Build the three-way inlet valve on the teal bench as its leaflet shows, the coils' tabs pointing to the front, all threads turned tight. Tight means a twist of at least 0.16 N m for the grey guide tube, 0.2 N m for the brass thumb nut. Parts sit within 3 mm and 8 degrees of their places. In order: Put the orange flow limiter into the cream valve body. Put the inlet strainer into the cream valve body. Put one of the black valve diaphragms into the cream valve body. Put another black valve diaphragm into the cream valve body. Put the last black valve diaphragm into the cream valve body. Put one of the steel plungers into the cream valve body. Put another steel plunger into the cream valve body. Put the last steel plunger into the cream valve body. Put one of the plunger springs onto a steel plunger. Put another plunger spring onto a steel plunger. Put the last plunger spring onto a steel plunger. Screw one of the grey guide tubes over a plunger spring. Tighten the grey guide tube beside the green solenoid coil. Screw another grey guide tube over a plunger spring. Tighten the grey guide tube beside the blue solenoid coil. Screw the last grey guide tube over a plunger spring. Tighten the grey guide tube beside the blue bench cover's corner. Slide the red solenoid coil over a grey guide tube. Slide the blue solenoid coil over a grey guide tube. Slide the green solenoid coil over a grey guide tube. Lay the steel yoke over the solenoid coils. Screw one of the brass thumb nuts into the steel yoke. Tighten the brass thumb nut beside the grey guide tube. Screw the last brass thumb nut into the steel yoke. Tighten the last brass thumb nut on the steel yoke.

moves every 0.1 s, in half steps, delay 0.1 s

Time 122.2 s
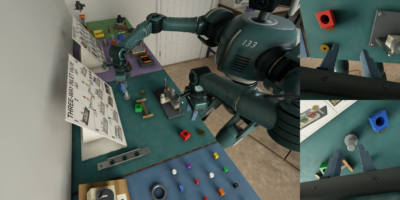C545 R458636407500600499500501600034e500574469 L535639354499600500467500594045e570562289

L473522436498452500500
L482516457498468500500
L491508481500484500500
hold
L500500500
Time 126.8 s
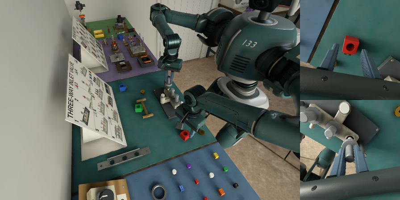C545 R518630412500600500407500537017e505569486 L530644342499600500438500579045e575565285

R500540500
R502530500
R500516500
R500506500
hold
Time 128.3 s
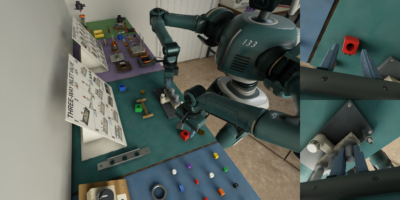C545 R517637412500600499536501593017e504573485 L530644342499600500438500579045e575565285

R500504502502610500500
R500504500500586500500
R500504500500560500500
R500504500500542500500
R500504500502538500500
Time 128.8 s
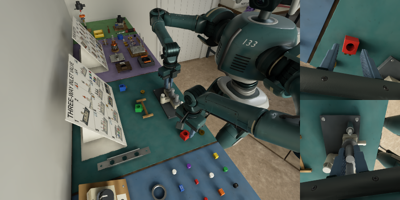C545 R517638412500600499587501549017e504573485 L530644342499600500438500579045e574565285

R500504500500538500500
R500504500500544500500
R500504500500570500500e500496498
R500504500500596500500
R500504500500612500500
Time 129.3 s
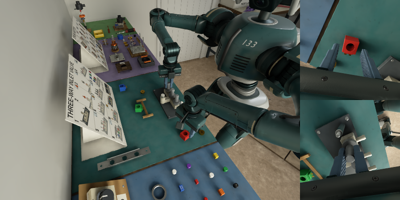C545 R517638412499600499600501496017e504572485 L530644342499600500438500579045e575565285

R500504500500616500500
R500504500500616500500e500502502
R500504500500616500500
R500504500500616500500
R500504500500610500500
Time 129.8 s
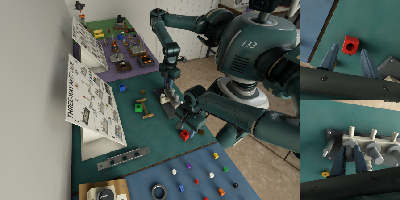C545 R517638412499600499548500412017e504574485 L530644342499600500438500579045e575565285

R500504500500586500500e500498500
R500504500500558500500
R500504500500542500500
R500504500500538500500
R500504500500538498500
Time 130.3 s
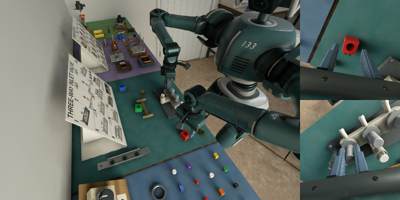C545 R517638412499600499494499400017e504573485 L530644342499600500438500579045e575565285

R500504500500544498500
R500504500500570500500
R500504500500596500500
R500504500500612500500e500500502
R500504500500600500510
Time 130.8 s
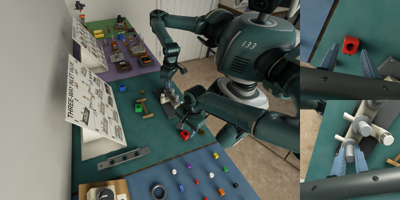C545 R517638412499600499432499427017e504574485 L530644342499600500438500579045e575566285

R500504500500526500500
R500504500500442500500
R500504500500396500500
R500502500500386500500e500494502
R500498500500386500500
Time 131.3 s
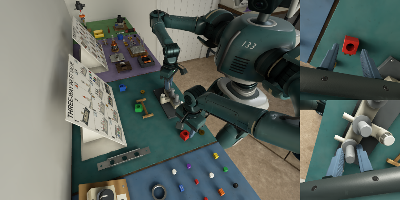C545 R517638412499600500465499406027e504574485 L530644342499600500438500579045e575565285

R500498500500386500500
R500500500500386500500
R500500500500386500500e500494502
R500500500500388500500
R500498500500386500500
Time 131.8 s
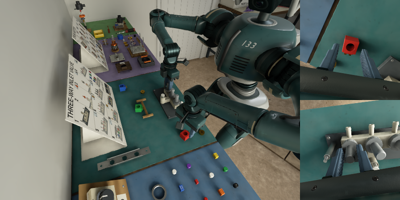C545 R518638412499600500561500421027e504573485 L530644342499600500438500579045e575565285

R500500500500386500500
R500500500500388500500e500496502
R500500500500388500500
R500500500500386500500
R500500500500386498500
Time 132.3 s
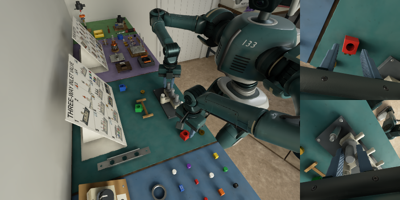C545 R518638412499600500599501511027e504573485 L530644342499600500438500579045e575565285

R500500500500388500500e500494500
R500500500500388500500
R500500500500388500500
R500500500500386500500
R500500500500388500500
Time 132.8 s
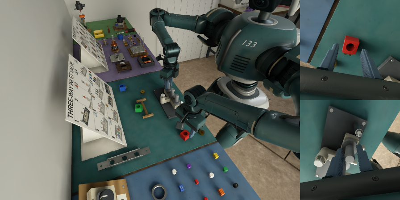C545 R518638412499600500543501590027e504573485 L530644342499600500438500579045e575565285

R500498500500388500500e500494498
R498498500500386498500
R500500500500386498500
R500500500500388500500
R500500500500388500500e500494502
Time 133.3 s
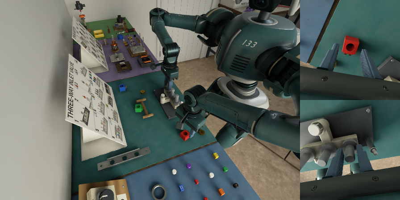C545 R517638412500600500447500585027e504572485 L530644342499600500438500579045e575565285

R500500500500386500500
R500500500500386500500
R500500500500392500500
R500500500500432500500
R500500500500472500500
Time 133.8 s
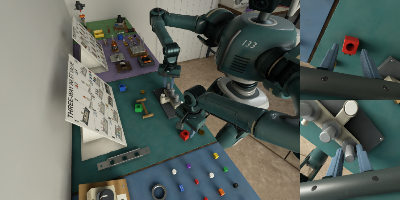C545 R517638412499600500401500511027e504572485 L530644342499600500438500579045e575565285

hold
hold
R500500500500546500484e500494502
R500500500500592500500
R500500500500612500500
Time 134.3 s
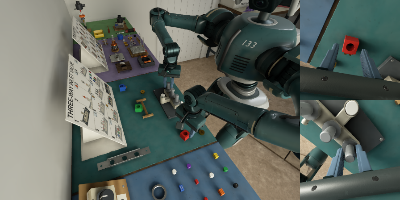C545 R517638412500600500408500539018e504572485 L530644342499600500438500579045e575565285

R500502500500612500500e500500500
R500502500500614500500
R500502500500614500493
R500502500500614500500
R500502500500614500500e500498500
